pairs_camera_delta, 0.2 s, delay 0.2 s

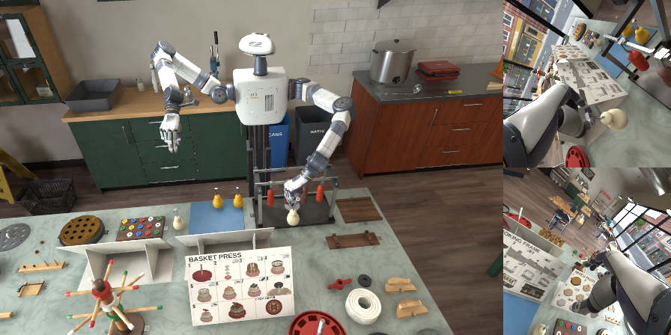R -327 -94 1328, 2 92 39, -1 39 -92, 78, tips 15 0 125, 24 93 126, 7 93 126, -10 40 66, -21 39 60. L 185 153 1368, 5 93 38, 100 -3 -4, 3, tips 15 -33 124, 16 -58 125, 7 -44 64, -10 -41 57, -22 -41 51. Base. Camera 1274, -3 -78 -62

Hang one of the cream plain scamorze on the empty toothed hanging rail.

R: position x=+0 y=+0 z=+0 grip=+1 thumb thumb_x=+0 thumb_y=+0 thumb_z=+0 index index_x=+0 index_y=+0 index_z=+0 ring ring_x=+0 ring_y=+0 ring_z=+0 little little_x=+0 little_y=+0 little_z=+0 | L: position x=-29 y=-99 z=-3 rotation rx=-0.7 ry=+13.4 rz=+9.4 grip=-3 thumb thumb_x=+1 thumb_y=-14 thumb_z=-5 index index_x=+2 index_y=+14 index_z=-5 middle middle_x=+0 middle_y=-1 middle_z=-1 ring ring_x=-1 ring_y=-2 ring_z=-1 little little_x=+0 little_y=+0 little_z=+0 | base forward=+0 left=+0 turn_left=+0.0
